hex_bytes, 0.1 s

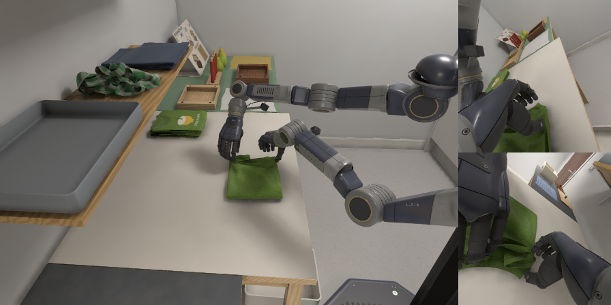R 8 665 937, -2 100 -4, -31 -5 -95, 43, tips 15 18 124, 21 76 125, 4 76 125, -13 76 122, -27 78 109. L 157 663 930, -5 98 17, 27 18 -94, 42, tips 15 -18 124, 21 -75 125, 4 -76 125, -13 -76 122, -28 -78 109. Base. Camera 1505, -1 57 82, 100 2 0

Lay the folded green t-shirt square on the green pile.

7FE7FC7FF8118037F98B58008008008008008008008008008008008008008008008027F87FE81280A80B8CC800800800800800800800800800800800800800800800800800800
